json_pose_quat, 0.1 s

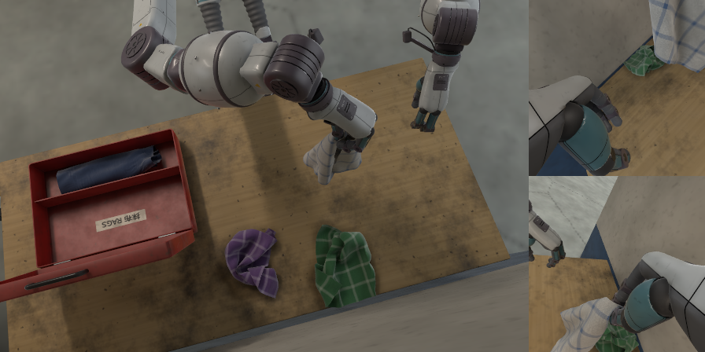R 892 50 1226, 0 0 -100, 68 74 0, 0, tips 20 51 154, 29 66 155, 4 60 154. L 816 334 1004, 0 0 -100, -94 35 0, 40, tips 22 -28 153, 30 -88 155, 6 -88 154. Base. Camera 1165 -187 2020, -29 6 -96, 31 95 -4
{"right": {"position": [0.892, 0.050, 1.226], "rotation": [0.001, -0.363, -0.932, 0.001], "gripper": 0.000, "thumb": [0.020, 0.051, 0.154], "index": [0.029, 0.066, 0.155], "middle": [0.004, 0.060, 0.154]}, "left": {"position": [0.816, 0.334, 1.004], "rotation": [0.002, -0.570, 0.821, 0.001], "gripper": 0.040, "thumb": [0.022, -0.028, 0.153], "index": [0.030, -0.088, 0.155], "middle": [0.006, -0.088, 0.154]}, "base": [0.000, 0.000, 0.000]}

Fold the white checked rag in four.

{"right": {"position": [0.900, 0.052, 1.219], "rotation": [-0.001, -0.293, -0.956, -0.012], "thumb": [0.025, 0.085, 0.138], "index": [0.028, 0.042, 0.145], "middle": [0.007, 0.051, 0.149]}, "left": {"index": [0.030, -0.089, 0.154]}}
